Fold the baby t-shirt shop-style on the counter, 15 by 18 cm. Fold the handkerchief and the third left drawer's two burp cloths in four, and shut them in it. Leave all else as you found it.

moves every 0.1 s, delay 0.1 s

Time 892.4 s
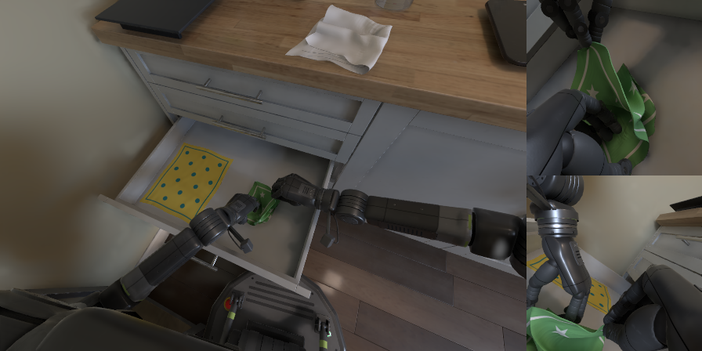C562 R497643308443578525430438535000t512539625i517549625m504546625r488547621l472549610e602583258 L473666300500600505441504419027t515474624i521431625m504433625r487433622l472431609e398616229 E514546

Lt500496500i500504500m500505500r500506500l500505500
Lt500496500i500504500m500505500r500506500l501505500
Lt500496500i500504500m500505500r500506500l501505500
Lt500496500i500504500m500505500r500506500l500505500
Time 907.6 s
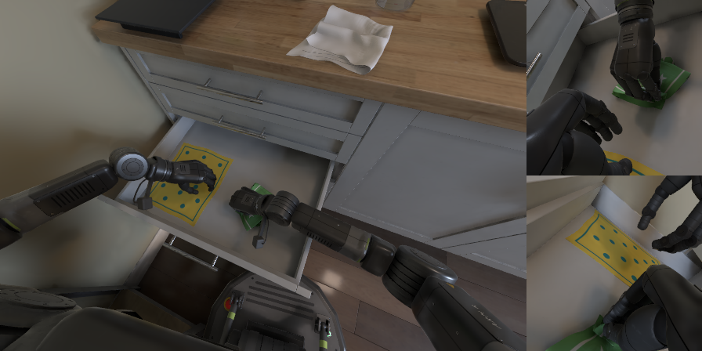C562 R465663304478597510413475542000t512539624i517550625m504545624r488547621l472549610e565614251 L438640314500600499404500471030t515476625i521431625m504431625r487430622l472428609e365569255 E514546

L499498500
hold
hold
hold
R499499500500500498500
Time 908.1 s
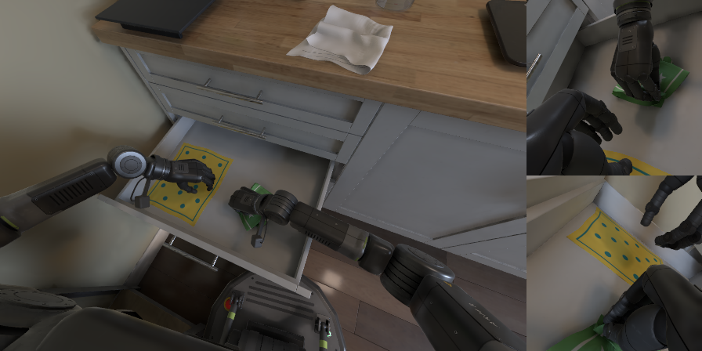C562 R465664304478597510413476542000t512540624i517550625m504545624r488547621l472549610e565614251 L438640315500600499404500472030t515476625i521431625m504431625r487430622l472428609e365569255 E514546

R496499501499500496500
R494499501498500494500
R493499501497500493500
R494499501497500493500
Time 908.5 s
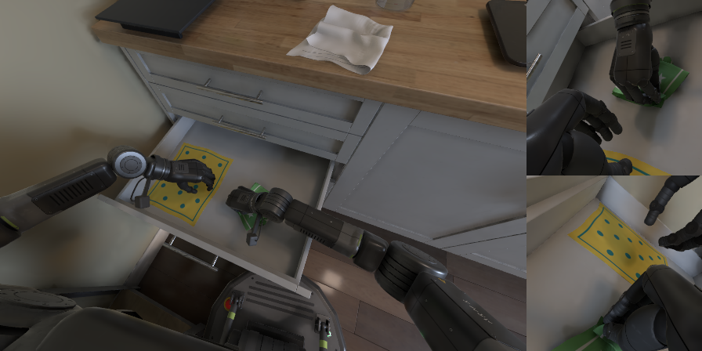C562 R464664304485599507411484543000t512539624i517550625m504546624r488547621l472549610e560613253 L438640315500600499404500472030t515476625i521431625m504431625r487430622l472428609e365569255 E514546

R494498501498500494500
hold
hold
hold
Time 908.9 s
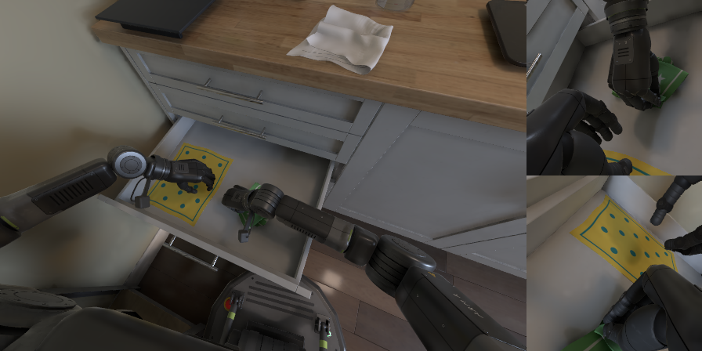C562 R462664304491599505410490543000t512540624i517550625m504546624r488547621l472549610e557612255 L438640315500600499404500472030t515476625i521431625m504431625r487430622l472428609e365569255 E514546

Rt505523491m501496498
Rt504515494i503493497m500502499r499505501l499505500
Rt503499498i503505500m499514502r499512501l498515501
Rt502488500i502511499m500517501r500515500l499522501
Rt501484501i501517501r500517500l501515500
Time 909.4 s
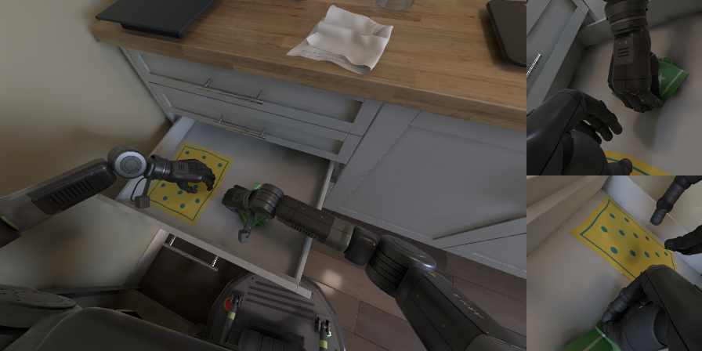C562 R462664304491599505410489543002t515538623i520554625m503557626r487558622l470563611e557612255 L438640315500600499404500472030t515476625i521431625m504431625r487430622l472428609e365569255 E514546

Ri501513501m501510500r501510500l502506499
Rl502501499
Rl501501499
hold
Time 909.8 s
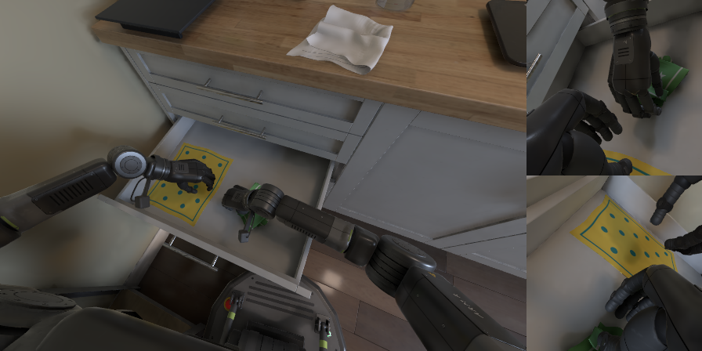C562 R462664304491599505410489543026t515527624i521567626m504567626r488568622l473569609e557612255 L438640315500600499404500472030t515476625i521431625m504431625r487430622l472428609e365569255 E514546

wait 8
R497499499
R493498499
R491492499
R492486500
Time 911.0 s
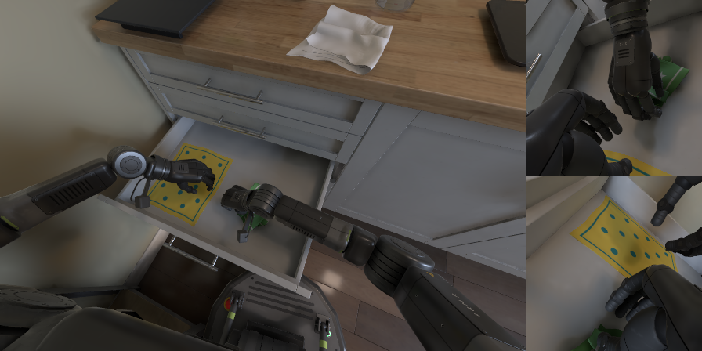C562 R460663304491599505410489543026t515526624i521567626m504567626r488568622l473570609e555612256 L438640315500600499404500472030t515476625i521431625m504431625r487430622l472428609e365569255 E514546

R495480500499501500500
R499478498499503499500
R504478496499504497500
R509480493498505497500
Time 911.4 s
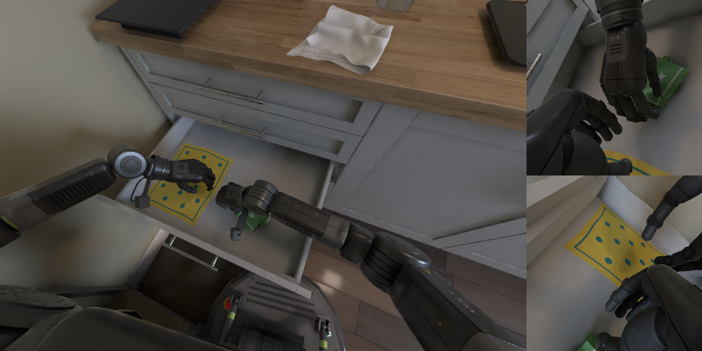C562 R459656304492600504411491545026t515526624i521567626m504567626r488568622l473570609e555611257 L438640315500600499404500472030t515476625i521431625m504431625r487430622l472428609e365569255 E514546

R513482491498505497500
R516486489498505497500
R517489488498504497500
R519492488498504497500
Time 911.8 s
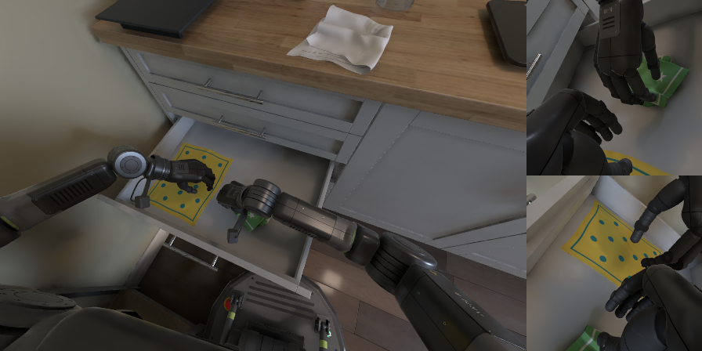C562 R464650301496600502414496552026t515526624i521567626m504567626r488568622l473570609e559612256 L438640315500600499404500472030t515476625i521431625m504431625r487430622l472428609e365569255 E514546

R518493488499503498500
R516495489499503498500
R513497491
R510498494499501499500
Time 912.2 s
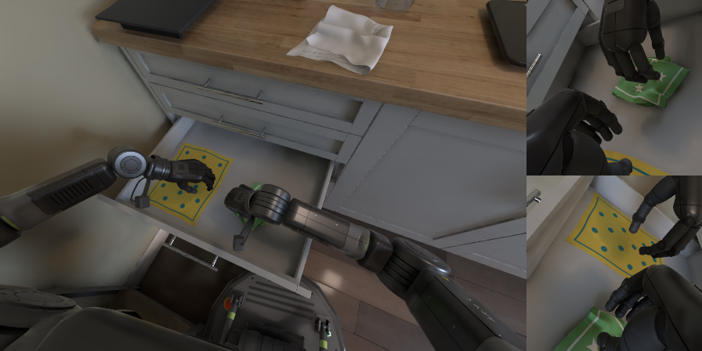C562 R471648296499600500417499555026t515526624i521567626m504567626r488568622l473570609e564613253 L438640315500600499404500472030t515476625i521431625m504431625r487430622l472428609e365569255 E514546

R505498496
hold
hold
hold
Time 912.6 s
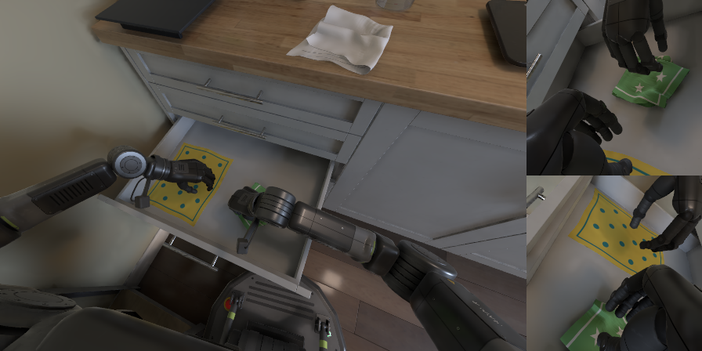C562 R473647295500600500417500556026t515526624i521567626m504567626r488568622l473570609e565613253 L438640315500600499404500472030t515476625i521431625m504431625r487430622l472428609e365569255 E514546

R502499498501500502500t500505500i500493499m500494499r500494500l500495500 Lt500494500i500505500m500506500r500506500l500506500
R505499495503499504500t500511500l500490500 Lt500488500i500510500m500511500r500512500l500511500
R507500492505499507500i500494500m500494500r500494500l500495500 Lt500488500i500511500m500511500l500511500
R507502491506498509500t500504500i500496500m500496500r500494500l500495500 Lt500496499i500501500m500501500r501505500l501505500
R507504491507498512500t500502500i500496500m500495500l500497500 L503499499501502499500t501491497i500504499m500503499r501502500l501503500
